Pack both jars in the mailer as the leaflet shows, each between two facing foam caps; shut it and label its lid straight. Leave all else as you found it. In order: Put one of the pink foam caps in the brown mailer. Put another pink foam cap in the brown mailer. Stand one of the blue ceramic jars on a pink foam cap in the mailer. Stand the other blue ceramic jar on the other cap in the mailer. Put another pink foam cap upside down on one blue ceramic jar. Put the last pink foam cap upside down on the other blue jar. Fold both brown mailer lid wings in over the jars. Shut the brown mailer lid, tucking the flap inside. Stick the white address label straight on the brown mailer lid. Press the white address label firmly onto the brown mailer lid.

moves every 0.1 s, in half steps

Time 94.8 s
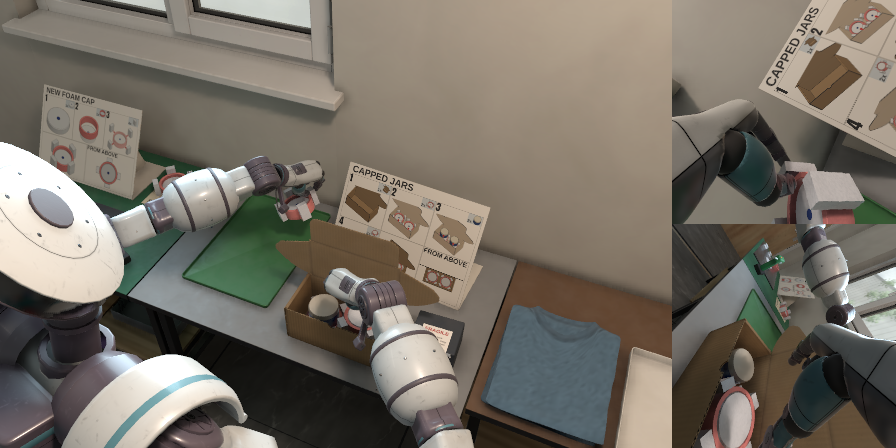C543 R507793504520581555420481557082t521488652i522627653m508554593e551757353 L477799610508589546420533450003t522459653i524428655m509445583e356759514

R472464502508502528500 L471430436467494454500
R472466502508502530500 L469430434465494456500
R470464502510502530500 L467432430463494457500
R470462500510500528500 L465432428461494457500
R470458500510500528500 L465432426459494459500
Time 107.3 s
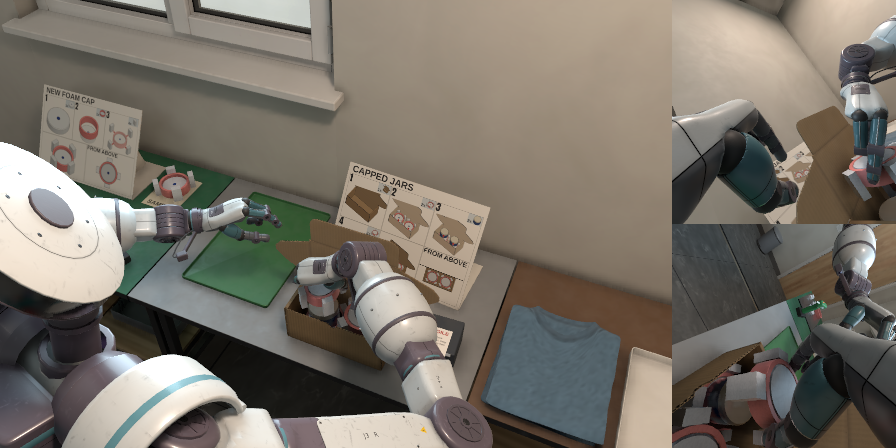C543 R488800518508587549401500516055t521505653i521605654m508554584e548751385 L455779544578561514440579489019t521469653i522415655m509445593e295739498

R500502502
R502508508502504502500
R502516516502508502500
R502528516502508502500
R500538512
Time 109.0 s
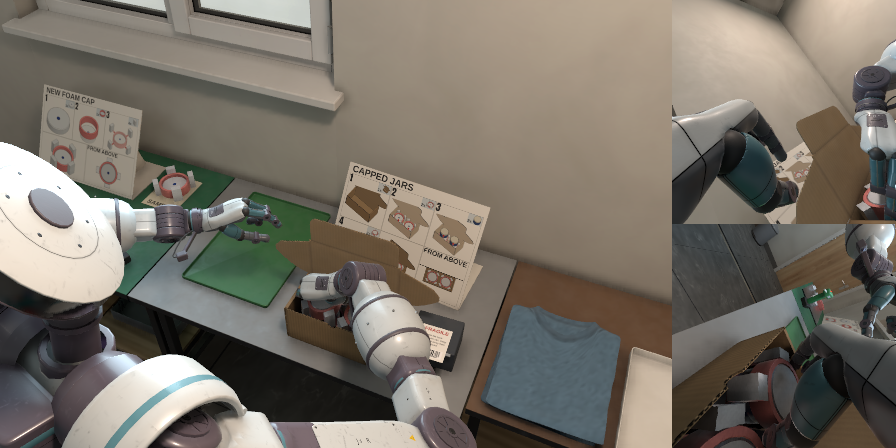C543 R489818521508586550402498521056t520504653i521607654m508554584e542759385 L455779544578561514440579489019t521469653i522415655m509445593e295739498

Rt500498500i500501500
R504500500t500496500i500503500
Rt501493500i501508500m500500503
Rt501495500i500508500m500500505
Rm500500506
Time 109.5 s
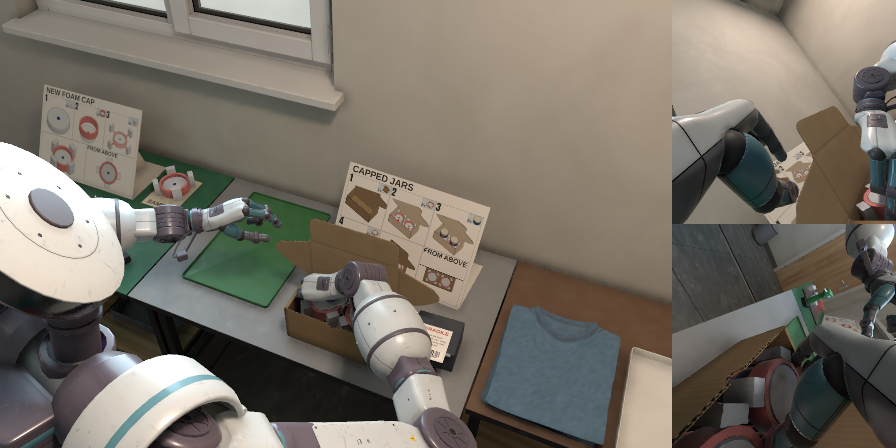C543 R489818521508586550402497521066t521498653i522614654m508554587e542759385 L455779544578561514440579489019t521469653i522415655m509445593e295739498

Rt501500500m500500505
Rt501501501
Rt501500501i500501500m500500502
R500496498t500496500i500504500e506492500
R500494498
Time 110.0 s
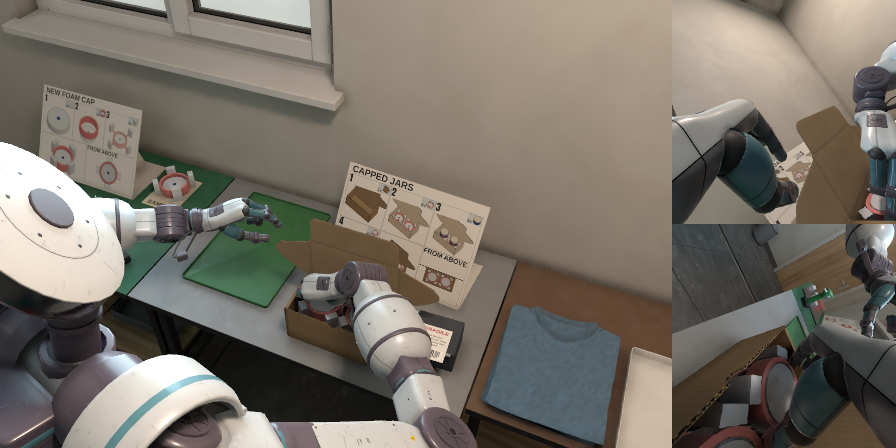C543 R489817521508586550402498521068t521497653i521617654m508554592e543759385 L455779544578561514440579489019t521469653i522415655m509445593e295739498

R500494500t500497500
R500498500500500500500t500498500i500502500
R500488500
R500478500t500499500
R498468500i500502500
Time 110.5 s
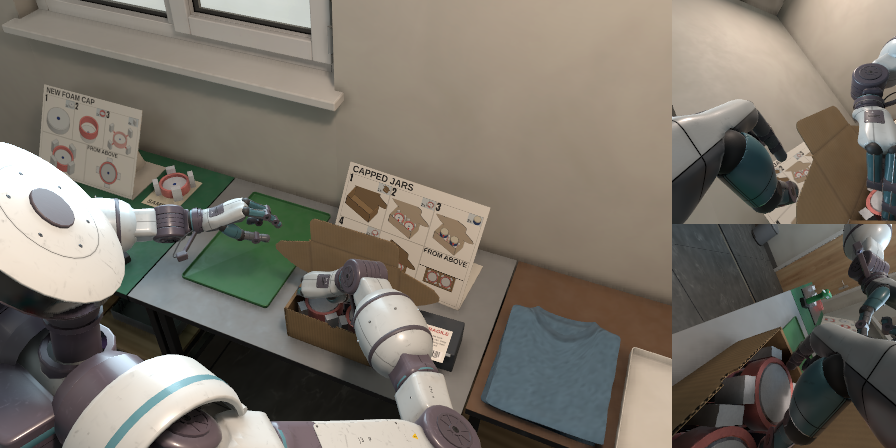C543 R489815521509586550402498521072t521494653i522619655m508554592e544757385 L455779544578561514440579489019t521469653i522415655m509445593e295739499

R498466498t500501500
R498458494t500502500
R500456488
R500460488i500499500
R498470490
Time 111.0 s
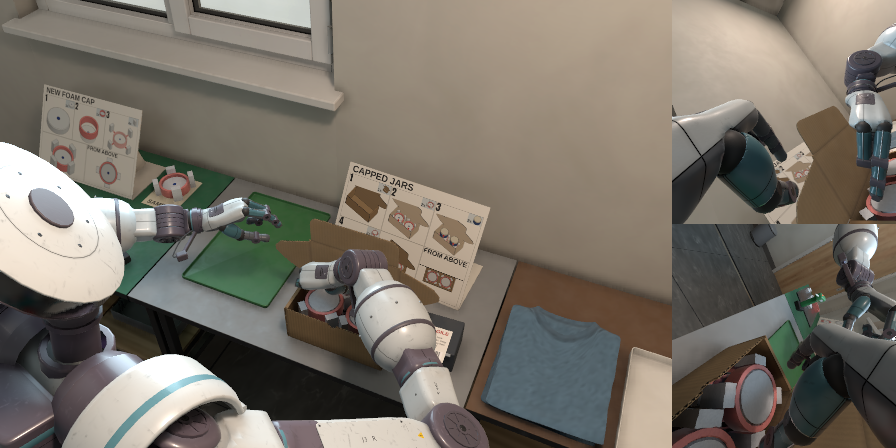C543 R489805519509586550402498521071t521496653i521620655m508554592e546754383 L455779544578561514440579489019t521469653i522415655m509445593e295739499

R498482494
R500492498
hold
hold
hold
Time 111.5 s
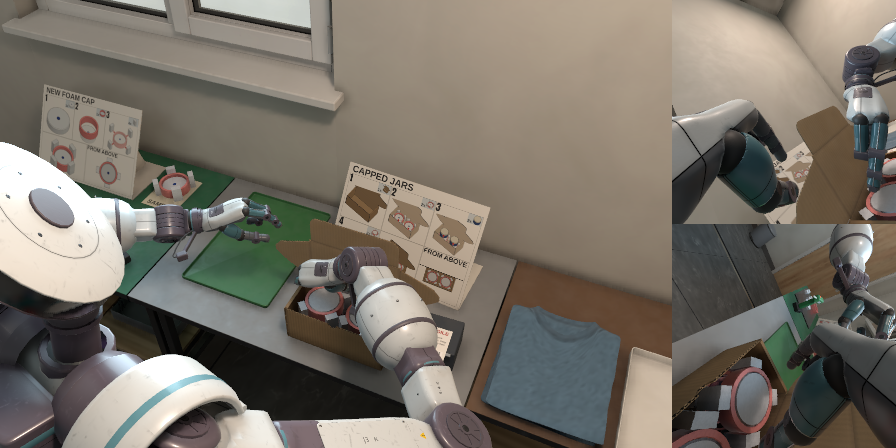C543 R489802518509586550402498521071t521496653i522620655m508554592e547753383 L455779544578561514440579489019t521469653i522415655m509445593e295739498

R496486496 L500500500504504500500
R496474490500502502500 L500502502510508500500
R504468484502510508500 L500502504516514500500
R516474478504520514500t500501500i500499500e515498454 L498506504520518502500
R528478472506532522500t500505500i500495500e515506434 L498506506528522502500
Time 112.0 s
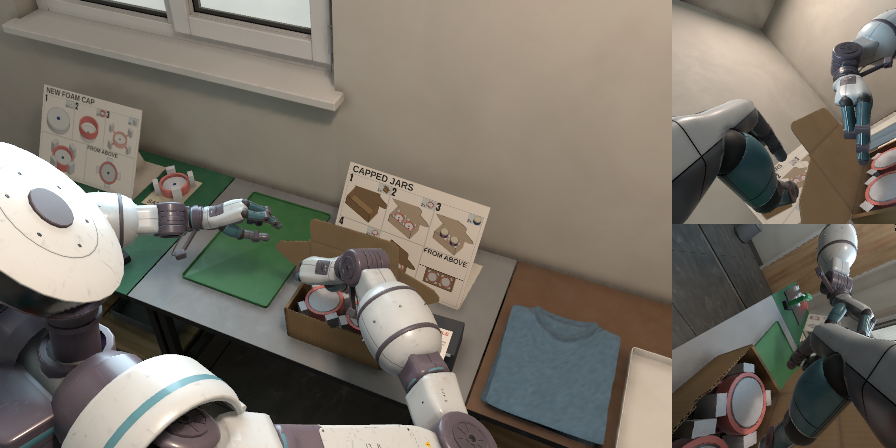C543 R490796515508586550405491530069t521497653i522619655m508554592e549752378 L455780545579560513439579506019t521469653i522415655m509445593e296735502

R538476469506540526500t500508500i500492500e513510420 L498506504532526504500
R542482465506544530500t500510500i500491500e509518412 L498508504534530504500
R546480465506546532500t500511500i500490500 L500504506534532504500
R549482463504548532500t500511500i500490500 L500508508534532506500
R551480461504548530500t500510500i500489500 L500508508534532506500
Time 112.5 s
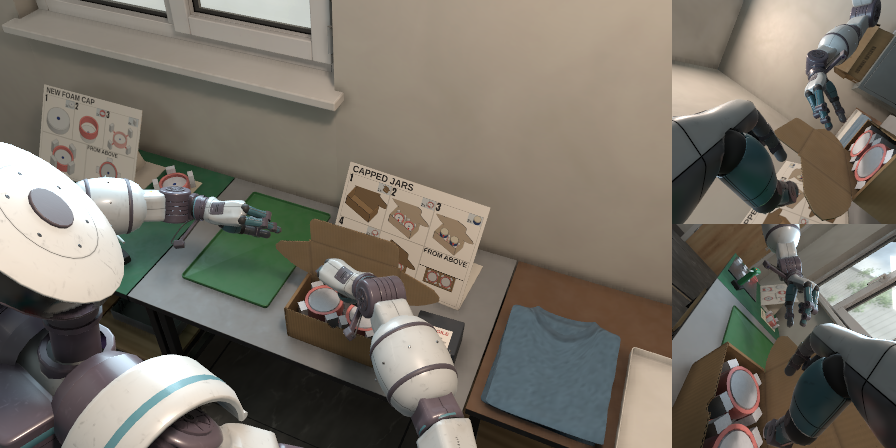C543 R502791506506586550430467564046t521513653i522603655m508554592e551756357 L455781546580559511443569544019t521469653i522415655m509445593e302731508

R555478461502548530500t500510500i500490500 L500506508534534504500
R557480461498548530500t500510500i500489500 L500508506532536504500
R562482465496546530500t500509500i501489500 L500508508530536502500
R566482467494546530500t500509500i500494500 L500508510530536502500
R574482471490546530500t500508500i501495500 L500510510528536500500
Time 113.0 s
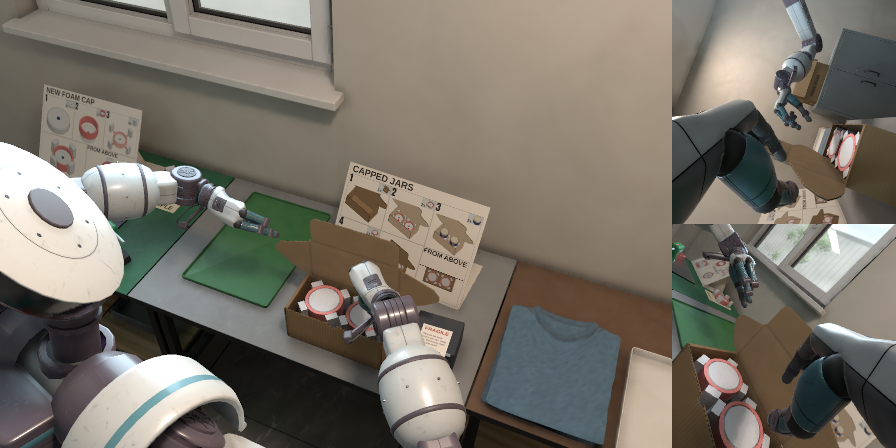C543 R517786497502589545472457586024t521527653i522589655m508554592e548762340 L454783548581558502461551577019t521469653i522415655m509445593e311730513

R580482475488546530500t500503500i500497500 L500510510528538500500
R590486485486544532500t500499500 L500510510528538498500
R598490495486542534500t501506499i501491499m500500499 L500510512528538498500
R604496507485540538500t500502500i500499500m500500501 L500514514528538496500
R606500515487538540500 L500514514526538494500
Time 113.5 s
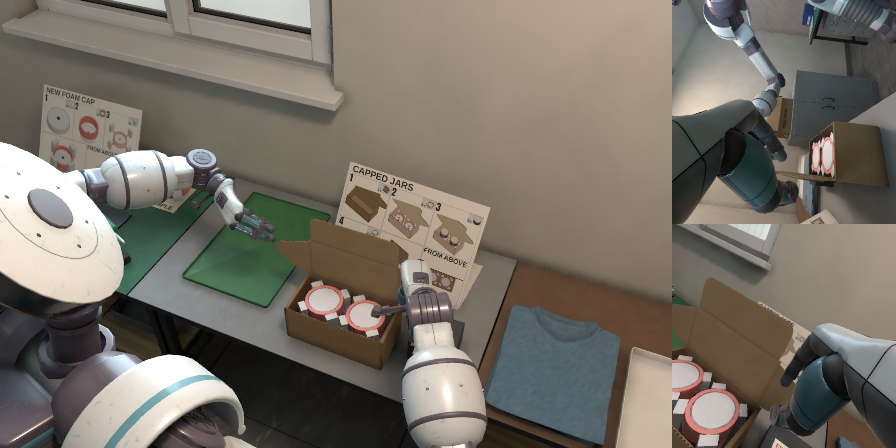C543 R540783494488593535518467593016t522532653i523583655m508554593e546763337 L453786550582556490491530595019t521469653i522415655m509445593e323732518

R608506523487534542500 L498516514526538494500
R604512529489532542500 L498514514526534494500
R590516531491528540500 L498514512524530494500
R570522529494524534500 L500514510520524494500
R544520525498518524500 L504512504516516496500
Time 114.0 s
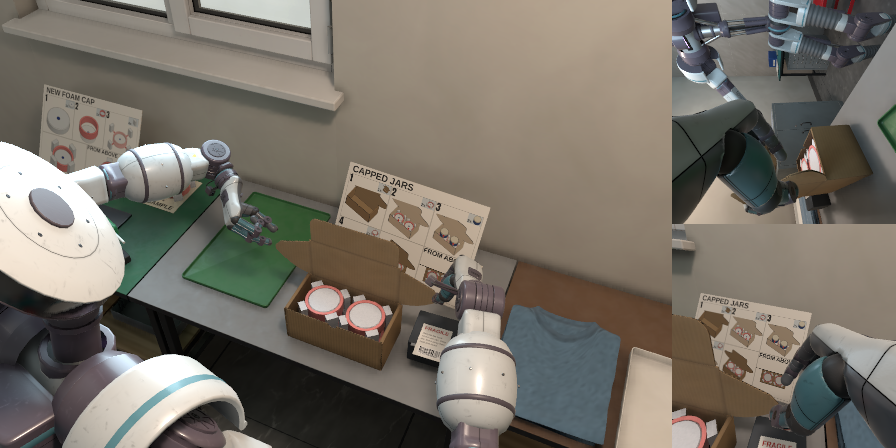C543 R562787501464587534549487586018t522531653i523585655m508554593e546764348 L453790553581555479518510598019t521469653i522415655m509445593e333733522

R522520516498512516500 L504510502512510498500
R506514508
hold
hold
hold
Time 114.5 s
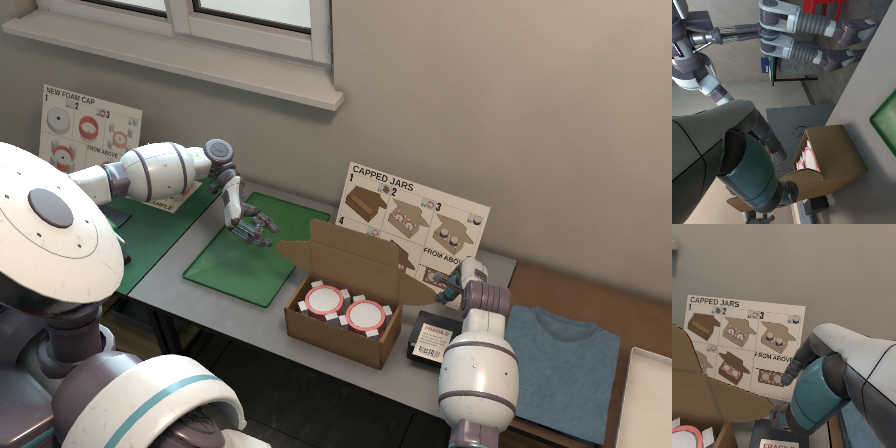C543 R563789503461586534552490585018t522531653i523585655m508554593e545765351 L453791553581555479521507598019t521469653i522415655m509445593e335733522

hold
R494512504e500500498 L512508494502500500500
R486522506500502500500 L520516490
R480530508 L526522486
R480528508 L526522490
R480528510 L526520490
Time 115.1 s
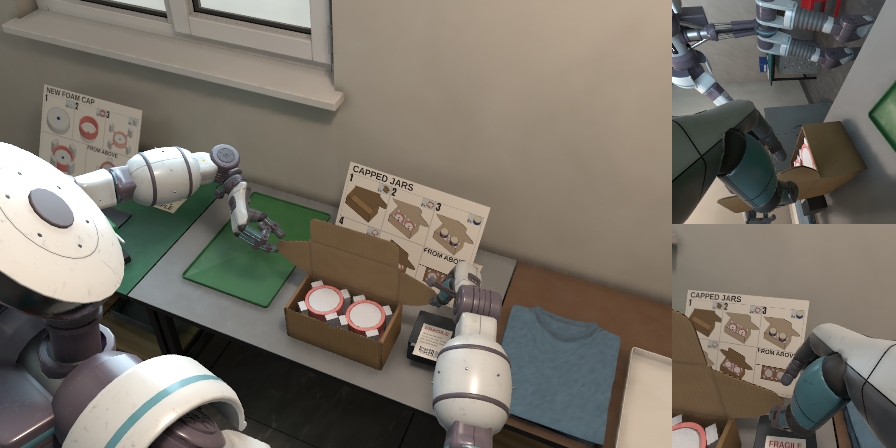C543 R560794504462586535553490584018t522531653i523585655m508554593e544767351 L458795551581555479521506598019t521469653i522415655m509445593e338735522

R482526508 L522520488
R488518506 L514512492
R496506502502500500500
L500500500
Rt500502500i500497500 Lt500498500i500502500
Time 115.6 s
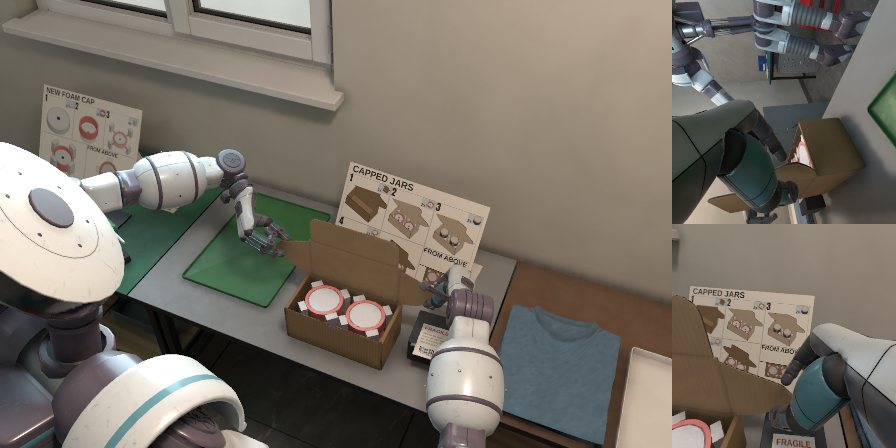C543 R557797506462585535553489584018t522531653i523585655m508554593e542769352 L461797549581555479521506598019t521469653i522415655m509445593e340737522

Rt500505500i501494500 Lt500495500i501505500
Rt500505500 Lt500495500
Rt500505500i501494500 Lt500495500i501505500
Rt499505500i500494500 Lt500496500i500505500
Rt499505500i500494500 Lt500496500
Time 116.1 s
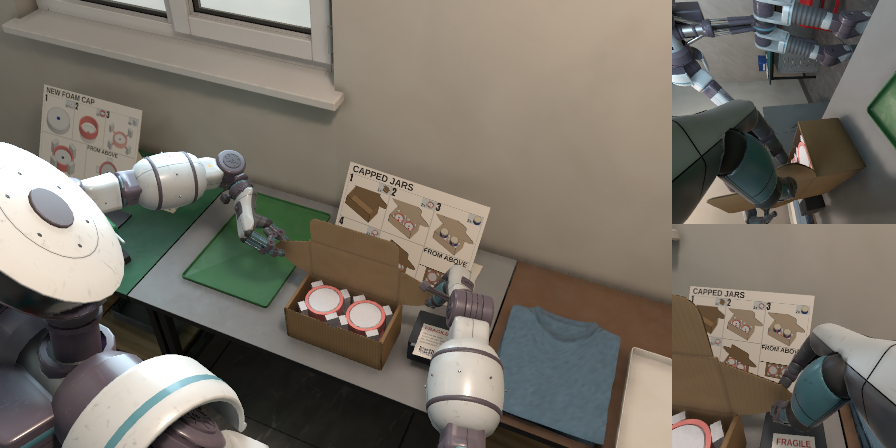C543 R557797506462585535553489584008t522538653i524577655m508554593e542769352 L461797549581555479521506598009t522463653i524422655m509445593e340737522

Rt500505500i501494500 Lt500496500i501505500
Rt500505500i501494500 Lt500496500i501505500
Rt500505500i501494500 Lt500496500i501505500
Rt500505500i500494500 Lt499496500i500505500
Rt500505500i500495500 Lt499496500i500505500
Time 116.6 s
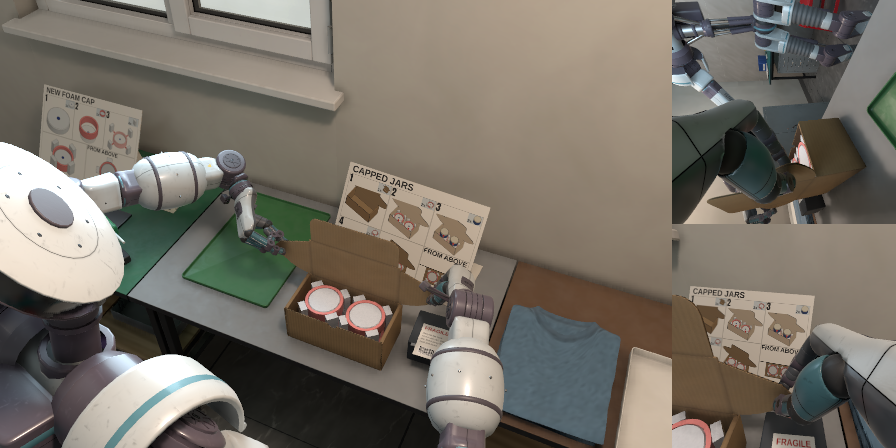C543 R557797506462585535553489584000t521545654i525568656m508554593e542769352 L461797549581555479521506598000t522457653i524429655m509445593e340737522

Rt500505500 Lt500496500i501505500
Rt500503499i501496499m500500499 Lt500496500i500505500
Rt500506498i501493498m500500497 Lt500495500i500503500
Ri501492497m500499496 Lt500498499i500503499
Rt501507498i502491498m500500496 Lt501495498i501506497m500500497
